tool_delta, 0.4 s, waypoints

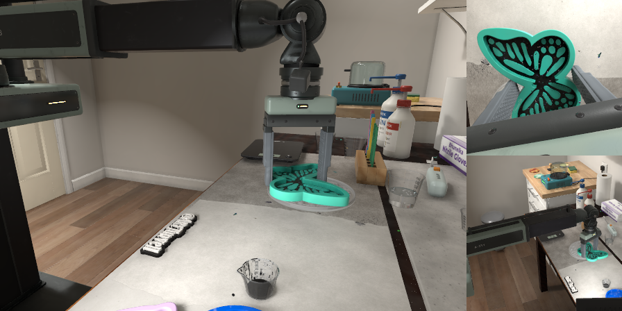R 110 188 500, 0 100 -1, -100 0 0, 83. Camera 258, 0 28 96, 100 0 0

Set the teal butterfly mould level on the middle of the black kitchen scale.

R346495499500499445497
